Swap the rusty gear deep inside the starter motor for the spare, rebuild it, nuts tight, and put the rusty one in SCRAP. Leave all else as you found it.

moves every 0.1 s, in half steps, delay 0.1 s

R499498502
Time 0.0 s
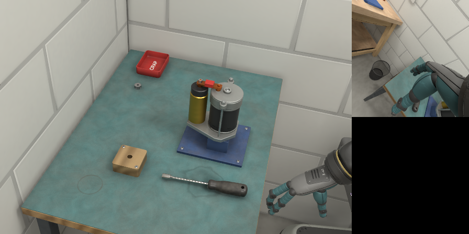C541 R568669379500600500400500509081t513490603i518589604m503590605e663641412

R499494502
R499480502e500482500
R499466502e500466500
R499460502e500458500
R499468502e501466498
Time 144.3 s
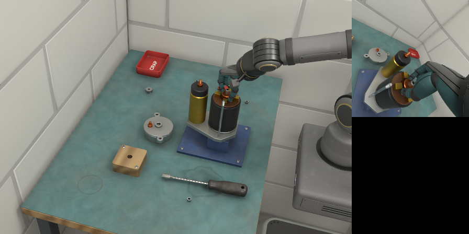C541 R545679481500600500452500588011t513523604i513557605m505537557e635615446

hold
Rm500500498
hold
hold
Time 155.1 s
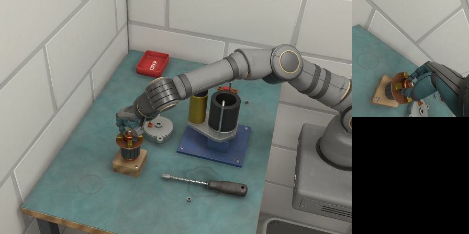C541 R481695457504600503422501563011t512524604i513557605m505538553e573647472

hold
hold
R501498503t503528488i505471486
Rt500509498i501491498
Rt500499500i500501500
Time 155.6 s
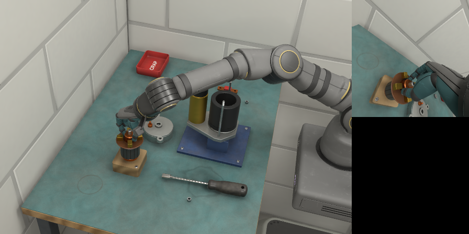C541 R481695457503600503422501563011t512523604i513556605m505538553e573647472

Rt500499500i500502500
Rt500499499i500502500
Rt499499499i500502500
Rt500494499i500506500m500499502
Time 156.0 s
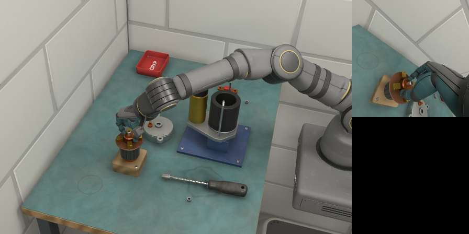C541 R481695457504600503422501563016t513520604i513559605m505538553e573647472

Rt500490500i500508500m500499505
Rt500492500i500505500
Rt500497501m500500505
Rm500500505
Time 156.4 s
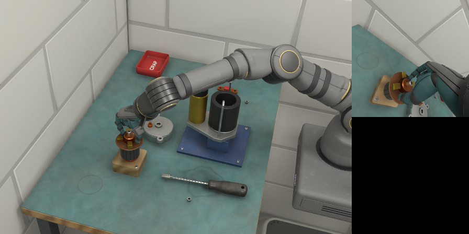C541 R481695457504600503422501563027t512512604i513566605m505537557e573647472

hold
R502500501m500500503
R502502501
R502500501
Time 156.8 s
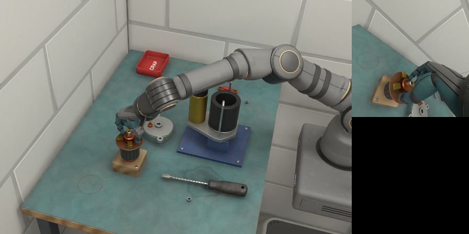C541 R481695457504600503422501563026t512512605i513566605m505537562e573647472

R501484503
R499466502
R500450500
R500448500
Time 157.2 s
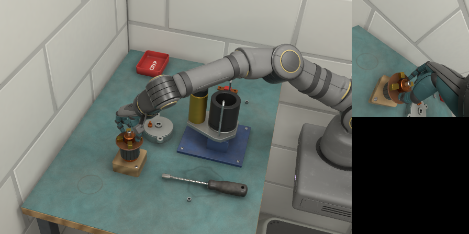C541 R481693457504600503422501563026t512512605i513566605m505537562e574647472

R502462501
hold
hold
R501496503
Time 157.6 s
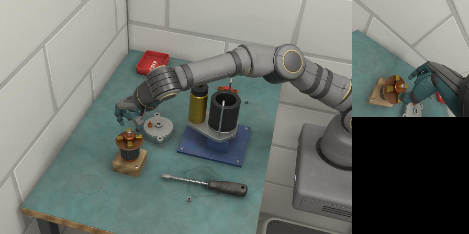C541 R481687457504600503422501563026t512512605i513566605m505537562e574646471

hold
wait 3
R497500501
hold
hold
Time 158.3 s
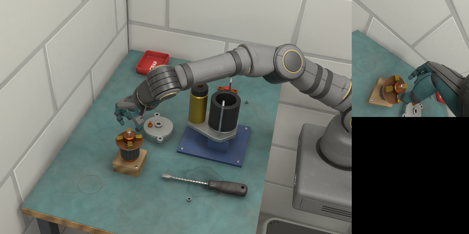C541 R481687457504600503422501563026t512512605i513566605m505537562e574646470

R499500502
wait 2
Ri500501500
Rt500494500i500509499m500501505
Rt500479499i501524496m499512523
Rt500466492i503536489m498543534
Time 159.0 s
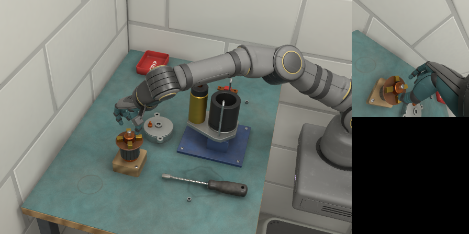C541 R480687457504600503422501563031t512510605i513570605m505537565e574646470

Rt499464486i505535485m498562526
Rt500474485m499560508
Rt501486490i503511493
Rt501494494m500519493
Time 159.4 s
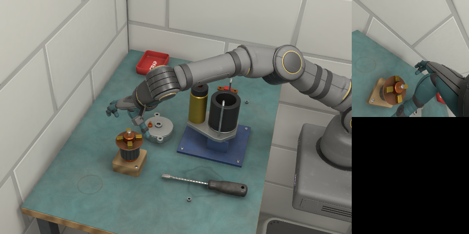C541 R480687457504600503422501563081t512472593i517608591m503598596e574646470

hold
R504494501t500503503i500497503m500499503
R517478506501502503500t500509508i500491507m500490508
R537460516501506503500t500511509i500488509m500488509
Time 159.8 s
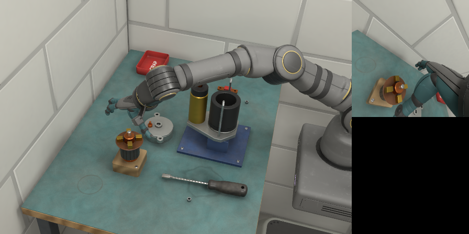C541 R481687457504600503422501563081t513470591i518608591m503608593e574646470

R570448529502510505500t500510507i500492506m500495504
R602446541504514506500i500495504m500496503e586404562
R625448549503516508500t500502502i500498501m500498501
R638450554505518508500t500509502i499489504m500492502
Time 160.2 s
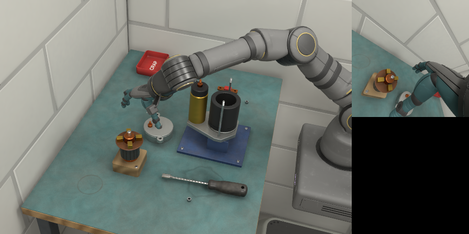C541 R491680461500600505425497567081t513481599i518599599m503599600e581636476

R642452554506518507500t500497498i500498501m500499501
R640454553506520507500t500503500
R629460549505518504500t500497499
R614464543505516504500
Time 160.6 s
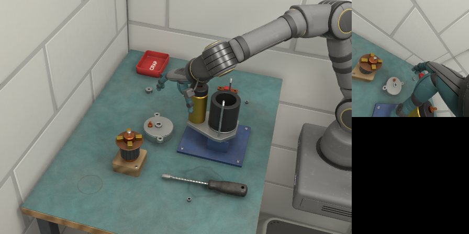C541 R512672469496600508432492573081t513483600i518595600m503597601e602620481

R605472539504514501500
R607480540505516504500e636486327
R610492543504516506500e626510330
R610516543503516508500
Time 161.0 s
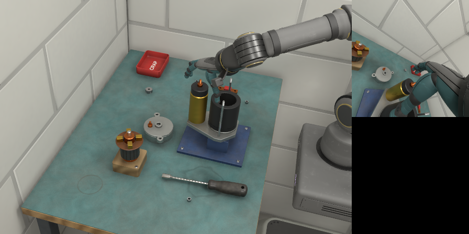C541 R529668475495599511438489578081t513482599i518596600m503597601e625612463

R598540539503514510500
R572558529
R544562519501508503500
R520546510
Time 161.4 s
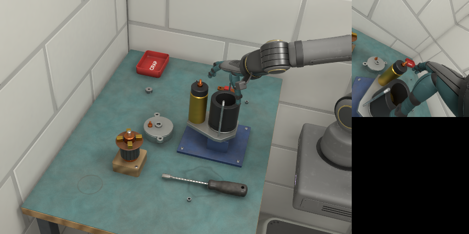C541 R544674481491599513444485582081t513482599i518596600m503597601e640616445

R507526505
hold
hold
hold
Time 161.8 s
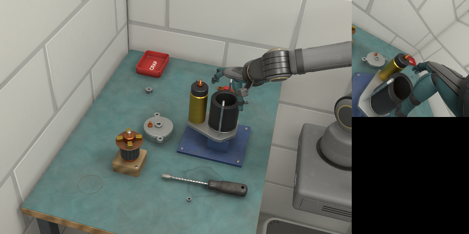C541 R545678481492599513446485583081t513482599i518596600m503597601e641616443

hold
hold
hold
R497500501
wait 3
R499512502
R499524502
R499534504
